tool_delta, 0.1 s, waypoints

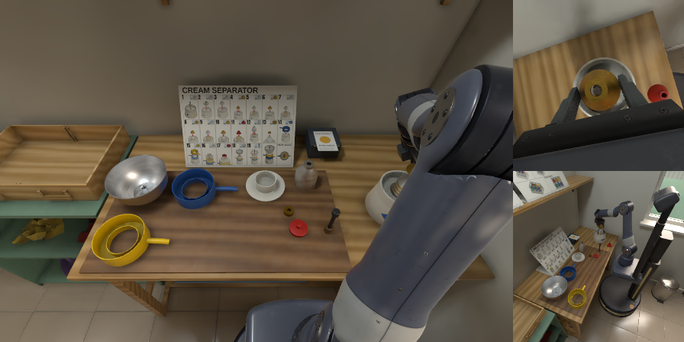R 451 478 435, 49 87 0, 0 0 -100, 64. Base. Head 0 48. Camera 680, 0 74 67, 100 0 0

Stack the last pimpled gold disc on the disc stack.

R499500502500499500495 E500500
